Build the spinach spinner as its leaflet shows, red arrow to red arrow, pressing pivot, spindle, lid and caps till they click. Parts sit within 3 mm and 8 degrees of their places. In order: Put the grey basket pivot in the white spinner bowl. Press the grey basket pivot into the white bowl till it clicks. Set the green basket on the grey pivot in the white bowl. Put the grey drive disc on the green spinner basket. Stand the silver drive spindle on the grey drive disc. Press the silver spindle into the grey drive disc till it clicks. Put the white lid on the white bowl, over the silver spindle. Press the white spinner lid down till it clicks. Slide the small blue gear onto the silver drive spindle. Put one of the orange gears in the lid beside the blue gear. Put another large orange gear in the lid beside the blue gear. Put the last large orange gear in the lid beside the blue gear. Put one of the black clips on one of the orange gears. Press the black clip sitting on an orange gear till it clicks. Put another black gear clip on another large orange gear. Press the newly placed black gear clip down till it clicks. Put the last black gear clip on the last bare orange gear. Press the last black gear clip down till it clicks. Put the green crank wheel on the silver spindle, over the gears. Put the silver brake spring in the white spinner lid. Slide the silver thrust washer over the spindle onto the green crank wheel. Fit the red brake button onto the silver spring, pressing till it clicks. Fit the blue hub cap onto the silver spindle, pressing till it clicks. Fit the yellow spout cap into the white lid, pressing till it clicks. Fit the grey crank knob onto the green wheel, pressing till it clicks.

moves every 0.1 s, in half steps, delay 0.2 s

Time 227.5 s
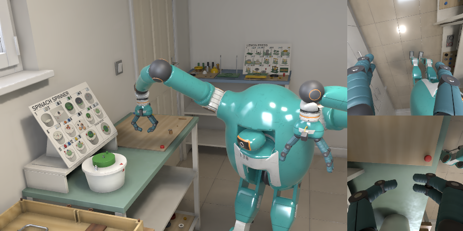C519 R457666669500600499597500477029t500476630i512522631m488522631e484575609 L600636508500600500416500555126t500575645i512426647m488426647e671599509

R547528593
R547526593501500498500
R547526593
R545526592
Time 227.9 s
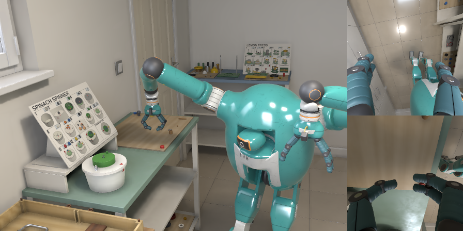C519 R468673692500600500597500477029t500476630i512522631m488522631e476576627 L600636508500600500416500555126t500575645i512426647m488426647e671599509

R547524593
R545522592
R542522588
R541522581
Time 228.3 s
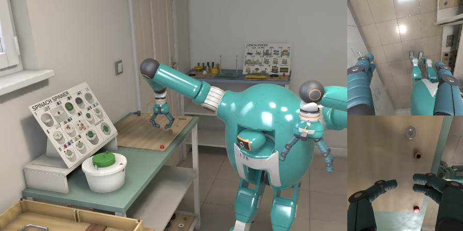C519 R477678713500600500597500477029t500476630i512522631m488522631e471581648 L600636508500600500416500555126t500575645i512426647m488426647e671599509

R534520567
R524516550
R513510525
R504504506501500498500
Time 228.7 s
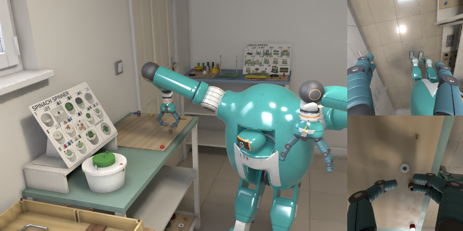C519 R485683729500600500597500477029t500476630i512522631m488522631e470588665 L600636508500600500416500555126t500575645i512426647m488426647e671599509

hold
hold
R498516505
R496532509
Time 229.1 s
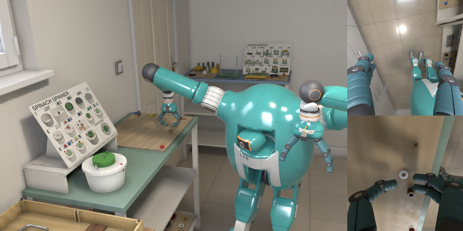C519 R486684731500600500597500477029t500476630i512522631m488522631e471590668 L600636508500600500416500555126t500575645i512426647m488426647e671599509

R498536505
R499530502
R498518499
hold
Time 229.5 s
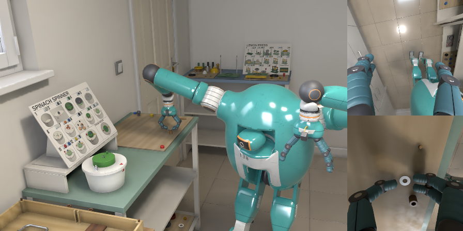C519 R486690733500600500597499477029t500476630i512522631m488522631e471592671 L600636508500600500416500555126t500575645i512426647m488426647e671599509

hold
Rt500505500i500496500m500496500
Rt500506500i500495500
R501504498i500495500m500495500
Ri500495500m500496500
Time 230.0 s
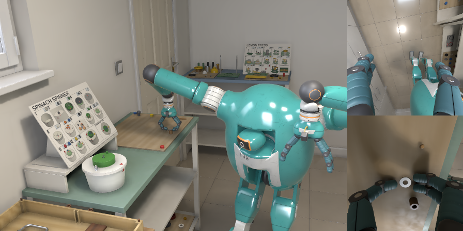C519 R485691733500600500597500477028t500477629i512522631m488522630e471592672 L600636508500600500416500555126t500575645i512426647m488426647e671599509

Ri500495500m500496500
Rt500502500i500495500m500496500
Rt500503500i500495500m500496500
Rt500500501i500495500m500499500
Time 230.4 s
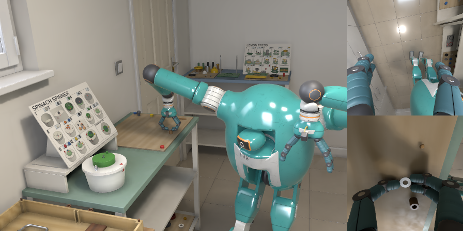C519 R485691733500600500597500477018t500482629i512516630m488517630e471592672 L600636508500600500416500555126t500575645i512426647m488426647e671599509

Ri500499500
Rt500502499i500499499m500499500
Ri500499498m500498499
Rt500503499i500497499
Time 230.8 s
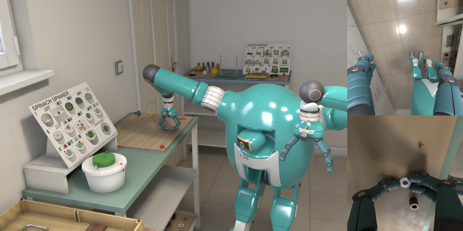C519 R485691733500600500597500477015t500482629i512513631m488515630e471592672 L600636508500600500416500555126t500575645i512426647m488426647e671599509

Rm500497499
hold
hold
R498486495
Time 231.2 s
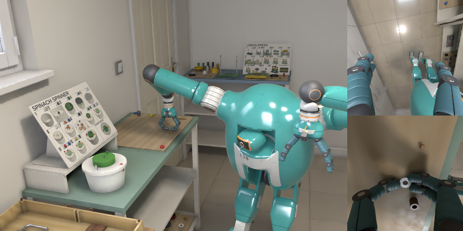C519 R485691733500600500597500477015t500482629i512513631m488515630e471592672 L600636508500600500416500555126t500575645i512426647m488426647e671599509

R493468486
R483450469
R474444445
R463446425500500500500
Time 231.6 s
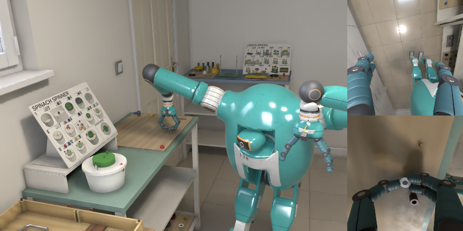C519 R485688731500600500597500477014t500482630i512512631m488514630e471591670 L600636508500600500416500555126t500575645i512426647m488426647e671599509

R455452413
R454460410
R453466407499500502500
R452468405
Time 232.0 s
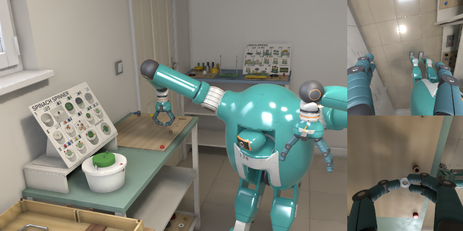C519 R477676716500600501597500477014t500482630i512512631m488514630e471582651 L600636508500600500416501555126t500575645i512426647m488426647e671599509

R452470405
R452474405
R451476402
R451478402
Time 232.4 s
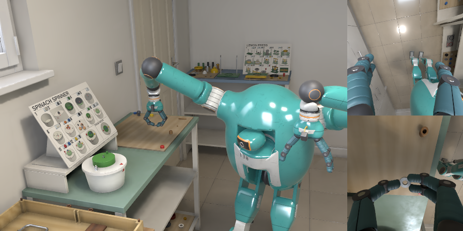C519 R467669695500600501597500477014t500482630i512512631m488514630e475577630 L600636508500600500416501555126t500575645i512426647m488426647e671599509

R453480403
R454482401497500501500
R455482399
R455482399499500502500
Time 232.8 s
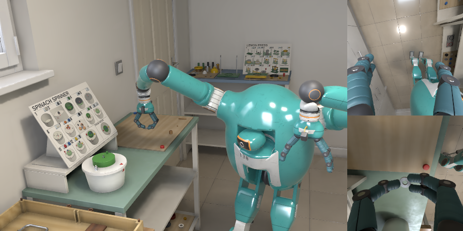C519 R459665676501600501597500477014t500482630i512512631m488514630e482577610 L600636508500600500416501555126t500575645i512426647m488426647e671599509

R456484400
R456484400
R455484399497500501500t500504498i500498499m500499500
R455484399e528512466
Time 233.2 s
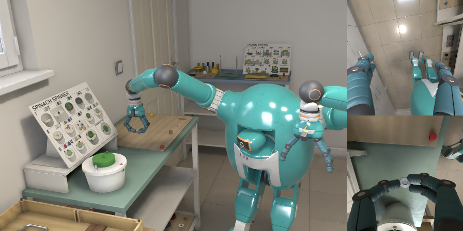C519 R448660651500600501597500477014t500482630i512512631m488514630e491580595 L600636508500600500416501555126t500575645i512426647m488426647e671599509

R454484401e522510475
R454482401
R455484399
R455484399
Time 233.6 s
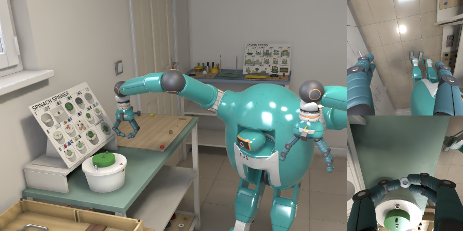C519 R438657629500600501597500477014t500483630i512512631m488515630e497583587 L600636508500600500416500555126t500575645i512426647m488426647e671599509

R454486401497500501500
R455490404
R459494410
R465500426
